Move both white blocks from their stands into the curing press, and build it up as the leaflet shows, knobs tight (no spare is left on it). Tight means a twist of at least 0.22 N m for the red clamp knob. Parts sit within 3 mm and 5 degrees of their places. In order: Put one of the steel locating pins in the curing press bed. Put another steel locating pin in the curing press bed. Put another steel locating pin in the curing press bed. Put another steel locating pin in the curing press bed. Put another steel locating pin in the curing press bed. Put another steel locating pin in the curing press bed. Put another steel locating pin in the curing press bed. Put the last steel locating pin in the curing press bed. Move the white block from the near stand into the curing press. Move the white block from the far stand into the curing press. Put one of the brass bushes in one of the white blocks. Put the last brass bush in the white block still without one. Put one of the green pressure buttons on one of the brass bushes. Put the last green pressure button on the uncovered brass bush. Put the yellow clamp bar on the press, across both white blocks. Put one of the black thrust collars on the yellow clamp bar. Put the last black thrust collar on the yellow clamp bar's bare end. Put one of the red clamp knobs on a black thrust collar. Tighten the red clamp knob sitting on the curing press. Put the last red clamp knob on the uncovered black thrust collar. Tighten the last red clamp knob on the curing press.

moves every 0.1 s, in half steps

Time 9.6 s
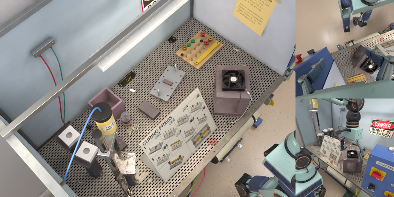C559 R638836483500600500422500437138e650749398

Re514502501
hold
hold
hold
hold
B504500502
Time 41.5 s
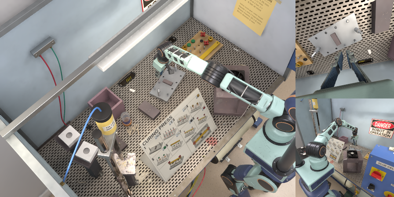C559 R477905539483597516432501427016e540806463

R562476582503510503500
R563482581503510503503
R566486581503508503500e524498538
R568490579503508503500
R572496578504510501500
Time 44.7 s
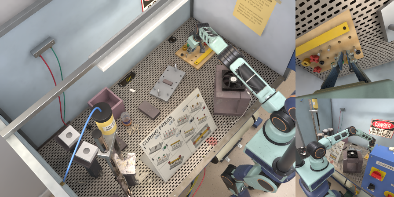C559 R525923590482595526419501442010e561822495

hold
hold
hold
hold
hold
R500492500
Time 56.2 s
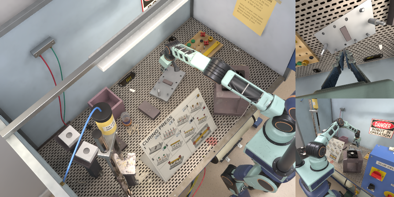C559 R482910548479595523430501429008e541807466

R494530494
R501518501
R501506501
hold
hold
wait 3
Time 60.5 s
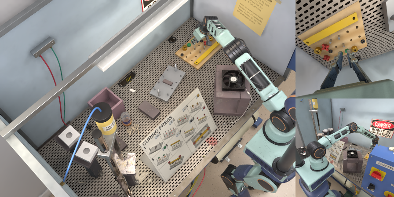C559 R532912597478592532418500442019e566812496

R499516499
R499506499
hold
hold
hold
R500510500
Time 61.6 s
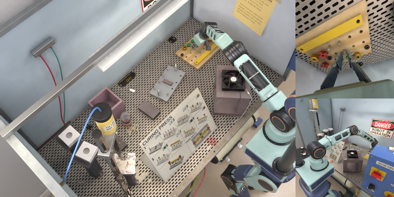C559 R532922597478592532418501442019e566818498

R500512500
hold
hold
hold
R500500500500500500481
hold
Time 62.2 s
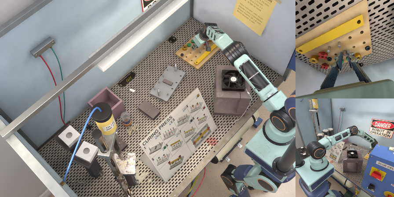C559 R532923597478592532418501442019e566819498

hold
hold
hold
hold
hold
hold
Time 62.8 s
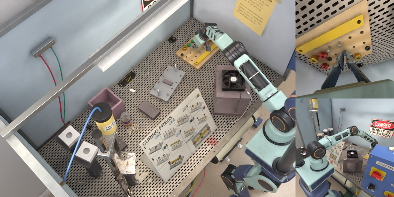C559 R532923597478592532418501442009e566819498

R500490500
R500482500
R499472499
R499468499
R500468500
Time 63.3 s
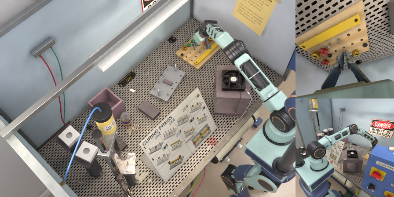C559 R532917597478592533418501442009e566815497

R501476501
R500486500
R500496500
hold
hold
hold
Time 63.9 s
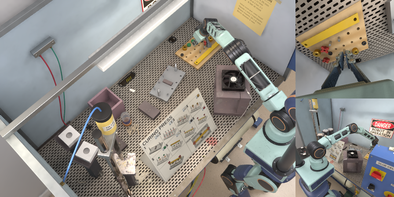C559 R532915597478592532418501442009e566813497

R492500483500496500500
R482498465500490500500
R471492442500482500500
R462488422499476499500e487446465
R455484409499472499500e487442462
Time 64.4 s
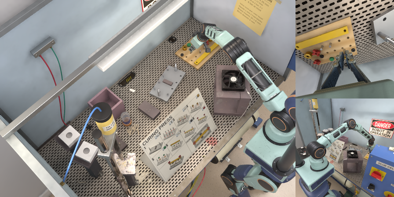C559 R525913583473592529428501430009e565804492

R451484402499468499500e495442463
R454484405500466500500e502448467
R452486404500464500500
R452486404499464499500
R450488404497466500500
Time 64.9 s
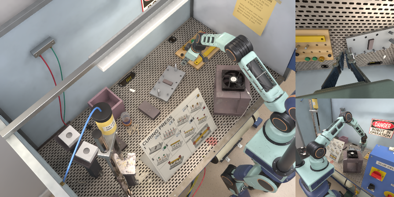C559 R512909556466592520454502411009e565790482

R450494404497468500500
R452500406499470499500
R461510423500476500500
R472524443499484501500
R485532470499492501500
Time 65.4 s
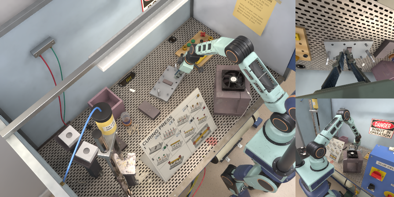C559 R501912536462592511475501403009e564785477

R496530493
R500520500
hold
hold
hold
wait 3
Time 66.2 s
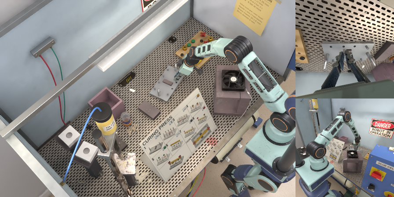C559 R501915535462592511475501403009e564788479

R503510500
R504518501501500499500
R503520500
R501516499
R500514500e493510501
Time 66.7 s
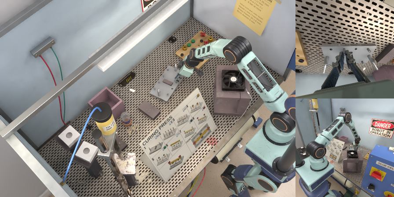C559 R501919535463592511475502403009e563790481

R500514500
R500518500
R501518501
hold
hold
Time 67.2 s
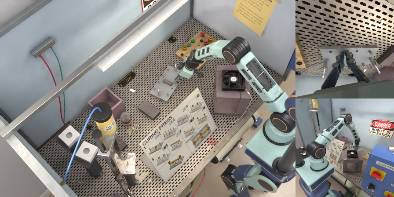C559 R501923535462592511475502403009e562792482

R500504500
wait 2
R500504500500500500515
R500504500500500500507
R500502500
hold
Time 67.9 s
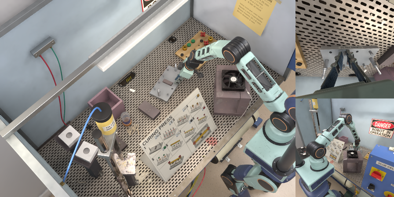C559 R501923535462592511475502403016e562792482

hold
hold
R500482500
R501462501500502500500
R506438509499512499500
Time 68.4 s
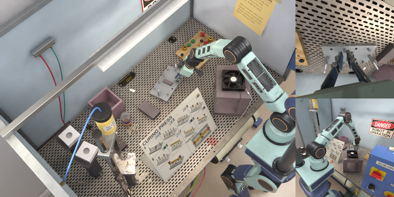C559 R502918536462592512473502404016e563790480

R513426518500526497500
R524426533500534497500
R532438544497536497500
R538448555497538497500
R538458555499536499505
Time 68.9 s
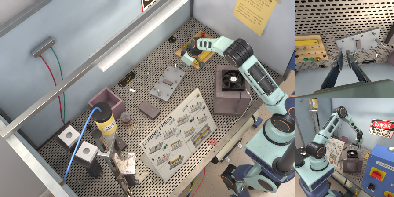C559 R510900547470593522444501417016e562781470

R541468555499536499500
R542472560500538497503e482510490
R541480558500538497500e477518494
R541482558499538499500e480520503
R542486560499538499500
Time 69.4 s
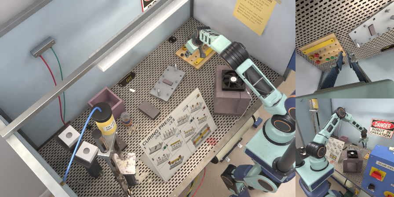C559 R521893563480593529418501442019e558784469

R542490560499538499500
R544496558499536499500
R545498560499536499504
R545502562499538499500
R544508561499538499500
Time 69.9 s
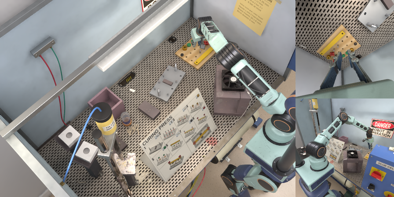C559 R533892579493594532403501475023e555793475

R545516562500538500497
R545522562499536501500
R544536561499536501500
R539552554500536500500
R528564540500530500500
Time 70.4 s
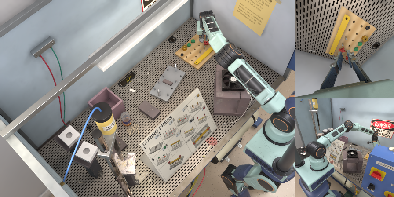C559 R545902595504595531400501509020e557810488

R515568521500522500500
R507556510501512501500
R501538501
R500518500
hold
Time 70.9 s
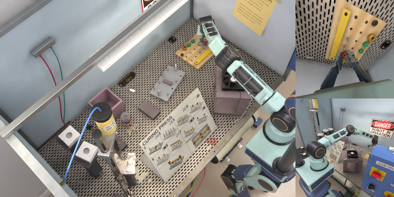C559 R546913596506595531401500517020e558820492

hold
hold
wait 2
R500510500e494512497
R497522500
R497534500
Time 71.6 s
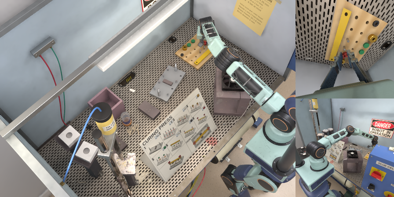C559 R546915596506595531401500517020e557823492

R499538501
R500534500
R500524500
R500512500
hold
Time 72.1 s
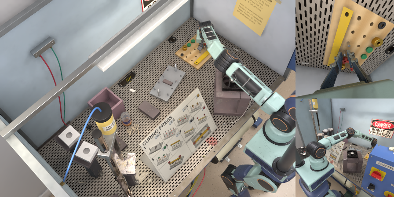C559 R546923597506595531401500517020e557827493

hold
R500500500500500500480
hold
hold
hold
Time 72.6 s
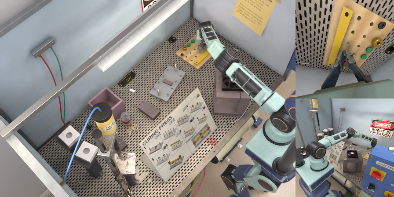C559 R546923597506595531401500517009e557827493

hold
hold
hold
hold
R500490500
R500480500
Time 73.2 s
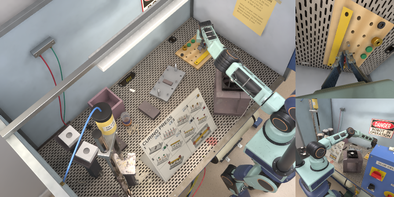C559 R546922597505595531401500516009e557827493

R500472500
R501470499
R501470499
R500474500
R500486500
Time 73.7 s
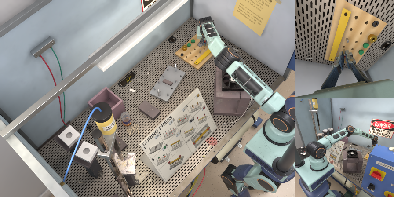C559 R546914596506595531401500517009e557822492

hold
hold
R492488491500496500500
R483478480500490500500
R470470462500480500500
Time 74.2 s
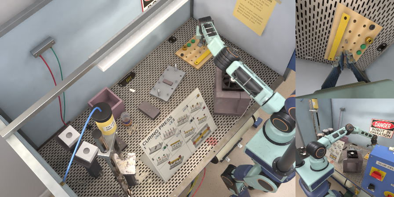C559 R544912595504595531401500513009e556818490

R459472445499472499500
R452476435499470499500
R451484433499468499500e482448450
R451490433500466500500e486454458
R451494433499464501500e493456462
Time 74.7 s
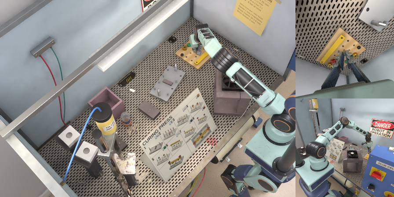C559 R531906578495595532401501483009e551803477

R452496435497466500500e497462469
R452500435499466499500
R451502433499466499500
R447504432499464501500
R445508430499466501500
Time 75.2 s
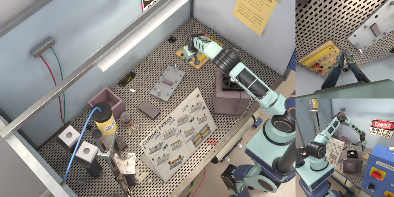C559 R516907558484595527414500449009e551793470

R449514429499468499500
R458524440499474499500
R470532462499484501500
R486534483499492501500
R497530494
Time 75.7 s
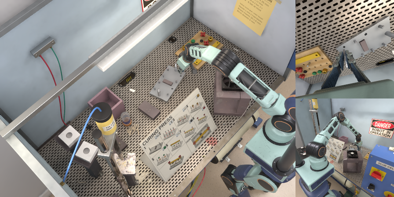C559 R508914546480595524424500435009e550792467

R501518499
hold
hold
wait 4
R497510500
R496520501500500503500
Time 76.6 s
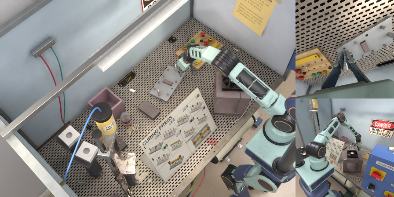C559 R508916546480595523424500435009e550794468

R496522501e494514506
R500516500e493512501
R499518499e496512504
R500524500
R500526500
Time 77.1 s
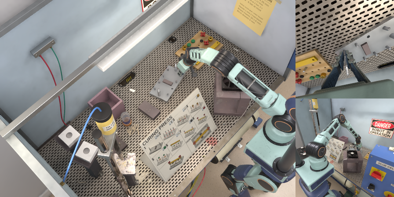C559 R507922546479595523424499435009e549797470

hold
hold
hold
hold
R500502500500500500514
R500502500500500500507
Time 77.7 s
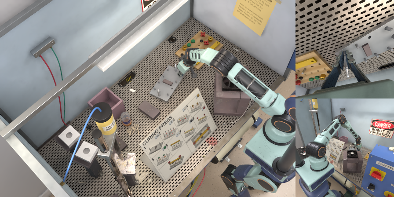C559 R507922546479595524424499435009e549797470

hold
hold
hold
hold
R500484500
R501466501
